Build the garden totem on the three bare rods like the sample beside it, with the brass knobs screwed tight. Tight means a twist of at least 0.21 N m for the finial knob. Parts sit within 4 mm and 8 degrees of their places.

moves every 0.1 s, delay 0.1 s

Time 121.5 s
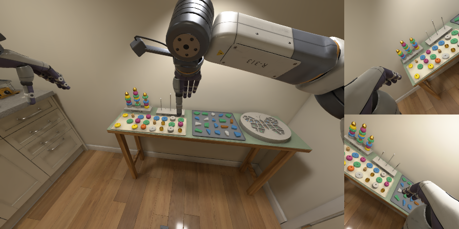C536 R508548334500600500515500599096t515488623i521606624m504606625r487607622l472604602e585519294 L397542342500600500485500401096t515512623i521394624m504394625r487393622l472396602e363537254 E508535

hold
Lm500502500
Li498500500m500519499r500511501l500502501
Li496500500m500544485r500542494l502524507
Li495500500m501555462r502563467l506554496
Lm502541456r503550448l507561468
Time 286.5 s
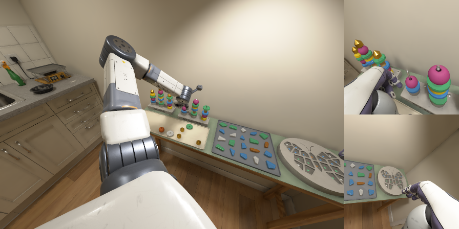C540 R592546283500600500589500545096t515488623i521606624m504606625r487607622l472604602e604517198 L525620405530595513540500408039t515490625i515416625m506457574r490459566l479461560e455525357 E563540

L519542472500503500500e516532514
L514531478500502500500
L510521485500502500500
L505510492
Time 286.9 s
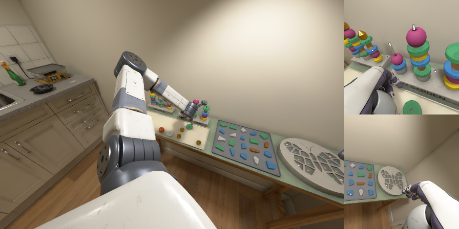C540 R592547283500600500589500545096t515488623i521606624m504606625r487607622l472604602e604517197 L532635395530595512536500407039t515490625i515417625m506457574r490459566l479461560e462537362 E563540

L502504497
hold
hold
hold
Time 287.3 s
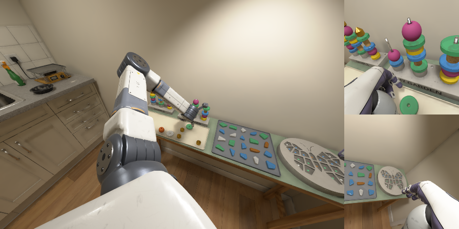C540 R592547283500600500589500545096t515488623i521606624m504606625r487607622l472604602e604517198 L533637394530595511535500406039t515490625i515417625m506457574r490459566l479461560e464538363 E563540

L499505501
L499512501
L499520501
L500524501
L500522501
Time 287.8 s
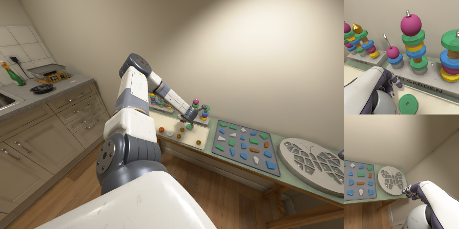C540 R592547283500600500589500545096t515488623i521606624m504606625r487607622l472604602e604517198 L532641394530595511535500406039t515490625i515417625m506457574r490459566l479461560e467540363 E563540

L500516500
L500508500500500499500
hold
hold
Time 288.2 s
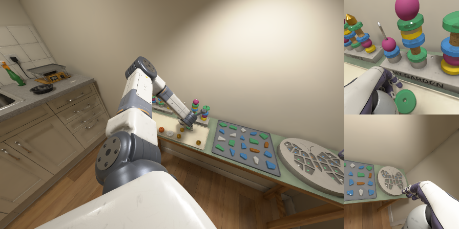C540 R592547283500600500589500545096t515488623i521606624m504606625r487607622l472604602e603517197 L532648394530595511535500406039t515490625i515416625m506457574r490459566l479461560e471542364 E563540

hold
hold
Lt500494500i500505500
hold
Li500505500
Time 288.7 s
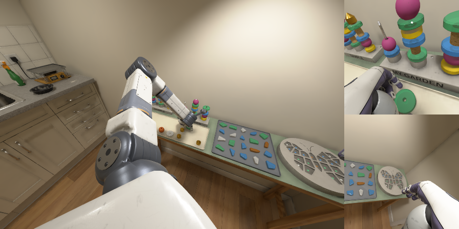C540 R592547283500600500589500545096t515488623i521606624m504606625r487607622l472604602e604517198 L532648394531594511535500406035t515488625i515419625m506457574r490459566l479461560e471542364 E563540

Lt500496500i500505500
Li500505500
Lt500496500i500505500
Lt501500500i500501500
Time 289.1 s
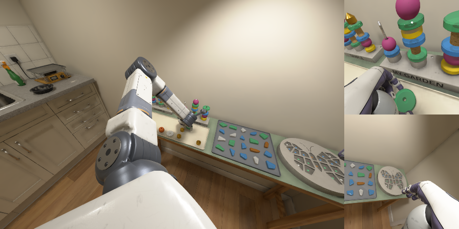C540 R592547283500600500589500545096t515488623i521606624m504606625r487607622l472604602e604517198 L532648394531594511535500406028t515484625i515424625m506457574r490459566l479461560e471542364 E563540

Lt500495499i500504499m501500499r500500499l500500499
Lt501491499i501508499m501500497r500500497l500500497
Ll501500497
Lt501491499i501509499m500500497r500500497
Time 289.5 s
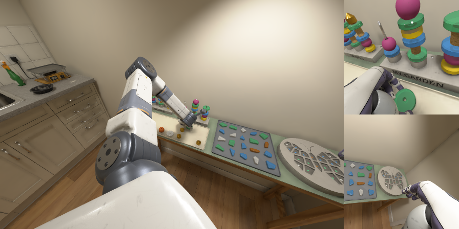C540 R592547283500600500589500545096t515488623i521606624m504606625r487607622l472604602e604517198 L532648394531594511535500406026t515482624i515425625m507457572r490459564l479461558e471542364 E563540

Lm500500497r500500497l501499497
Lm500500497
Lm500500497r500500497l500500498
Lm500500497r500500497l500500498
L500498500
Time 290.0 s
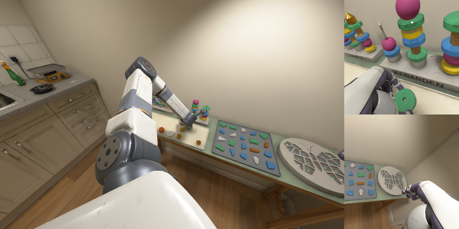C540 R592547283500600500589500545096t515488623i521606624m504606625r487607622l472604602e604517198 L532648394531594511535500406026t515482624i516425625m507457568r490459560l479460554e471542364 E563540

L500491500m500500497r500499498l500499498
L500482500
L498466504e476489494
L495453509m500499498r499499499l500499499e468484490
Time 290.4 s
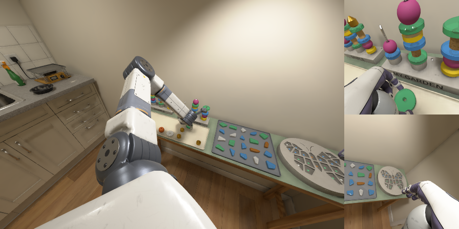C540 R592547283500600500589500545096t515488623i521606624m504606625r487607622l472604602e603517197 L532644394531594511535500406026t515482624i515425625m507456565r490459557l479459552e468541364 E563540

L492448518500499500500e467483488
L489449527500497500500e474480488
L487451534500496500500r500499499e484473488
L486454538500496500500e492471488
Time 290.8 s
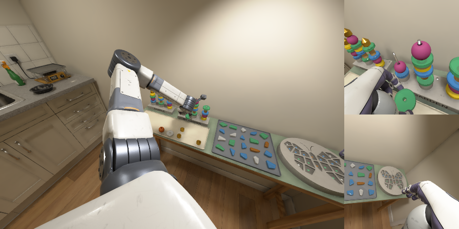C540 R592546283500600500589500545096t515488623i521606624m504606625r487607622l472604602e604517198 L530625401531594512537499407027t515482624i515425625m507455563r490458557l478458551e456534360 E563540

L488462542500496500500e497480492
L491471545501496500500e502491497
L495484539e506500502
L499495528500498501500
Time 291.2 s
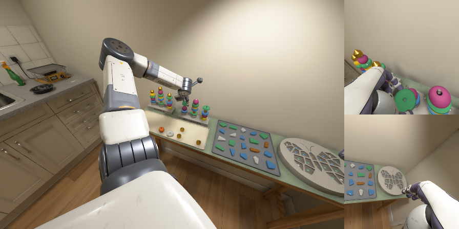C540 R592546283500600500589500545096t515488623i521606624m504606625r487607622l472604602e604517198 L525610417530594513542499409027t515482624i515425625m507455563r490457556l478458551e454526357 E563540

L501500515
hold
hold
hold
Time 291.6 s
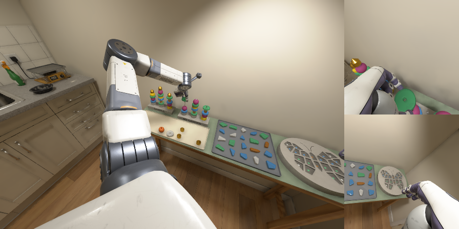C540 R592546283500600500589500545096t515488623i521606624m504606625r487607622l472604602e603517197 L524609425529595513543500410027t515482624i515425625m507455563r490457556l478458551e456527357 E563540

hold
L500501499
L501502498
L501504498
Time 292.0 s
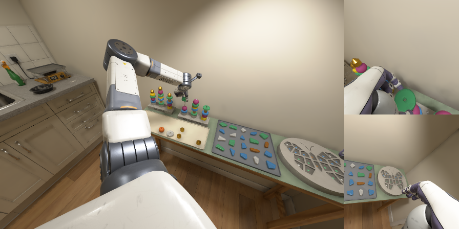C540 R592546283500600500589500545096t515488623i521606624m504606625r487607622l472604602e604517197 L525609425529595514543500410027t515482624i515425625m507455563r490457556l478458551e456527358 E563540

L501505499
L500508500
L500510500
L500511500
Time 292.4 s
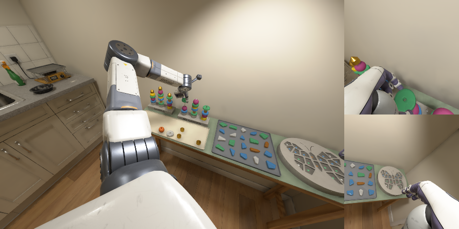C540 R592546283500600500589500545096t515488623i521606624m504606625r487607622l472604602e604517198 L525611424529595514543500410027t515482624i515425625m507455563r490457556l478458551e457529358 E563540

L500512500
L500517500
L500523500
L500521500
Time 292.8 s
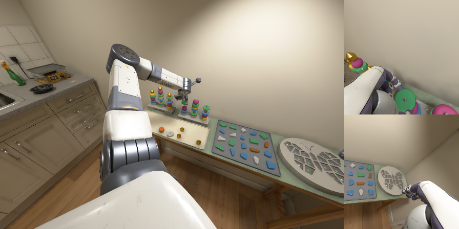C540 R592546283500600500589500545096t515488623i521606624m504606625r487607622l472604602e604517198 L525616424529595514543500410027t515482624i515425625m507455563r490457556l478458551e457532359 E563540

L500514500
hold
hold
L500500500
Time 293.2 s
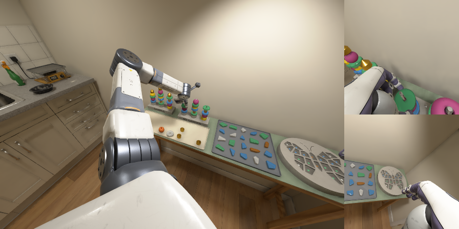C540 R592546283500600500589500545096t515488623i521606624m504606625r487607622l472604602e603517197 L525622424529595514543500410027t515482624i515425625m507455563r490457556l478458551e459535360 E563540

hold
hold
Lt500496499i500504499
Lt500501500i500501500
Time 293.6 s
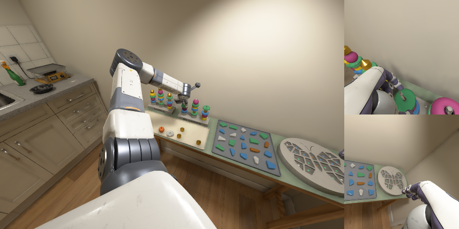C540 R592546283500600500589500545096t515488623i521606624m504606625r487607622l472604602e603517197 L525622424529595514543500410027t515482624i515425625m507455563r490457556l478458551e459535361 E563540

Lt500502500i500498500
Lt500504500i500496500
Lt500506500i500493500m500501503r500501502l500501501
Lt500505500m500500506r500503503l500501504
